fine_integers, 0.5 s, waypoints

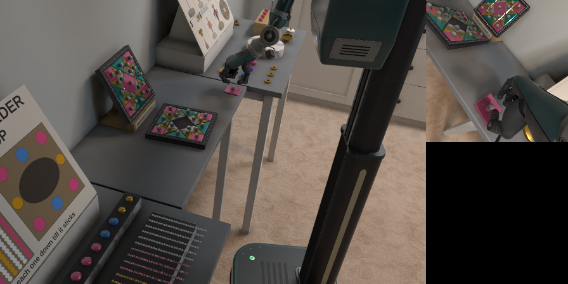R 262 -419 826, 6 2 -100, 99 15 6, 13, tips 18 27 106, 18 67 108, 7 44 74, -10 40 66, -21 39 59. Base. Camera 333 1042 1640, -1 -80 -60, -100 -5 8
26238,-41862,82619,20250,23581,749,1308,1772,2700,10587,1763,6662,10766,656,4354,7388,-964,4000,6601,-2128,3927,5929,0,0,0

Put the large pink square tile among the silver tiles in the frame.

26241,-41868,81675,20277,23547,721,1231,1770,2804,10583,1762,6514,10764,657,4397,7332,-968,3998,6562,-2108,3938,5926,-11,3,2
